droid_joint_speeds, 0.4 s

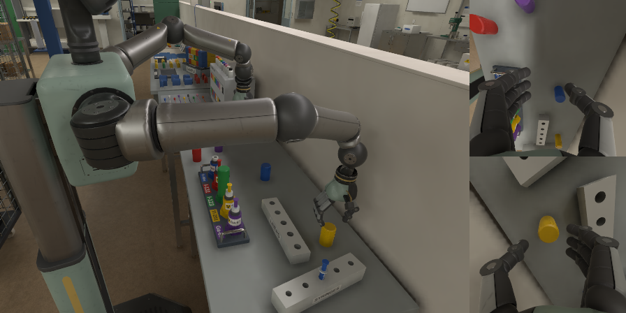R joints 97 22 -127 55 -66 27 -30, 668 -280 111, -4 2 -100, -91 42 4, 63, tips 0 -41 145, 23 38 147, 0 39 147, -23 39 147. L joints 116 33 -129 80 -69 25 -54, 621 297 219, 1 0 -100, 99 -13 1, 56, tips 0 38 145, 23 -36 147, 0 -36 147, -23 -36 147. Torso joints 823. Base. Camera 85 -775 721, 37 79 -49, 91 -41 2

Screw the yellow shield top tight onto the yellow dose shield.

[-0.02, -0.01, -0.01, -0.02, 0.02, 0.00, 0.00, 0.50, 0.000, 0.000, 0.000, 0.000, 0.000, 0.000, 0.000, 0.000, 0.000, 0.000, 0.000, 0.000, 0.00, 0.00, 0.00, 0.00, 0.00, 0.00, 0.00, 0.56, 0.000, 0.000, 0.000, 0.000, 0.000, 0.000, 0.000, 0.000, 0.000, 0.000, 0.000, 0.000, 0.000, 0.000, 0.000, 0.000]
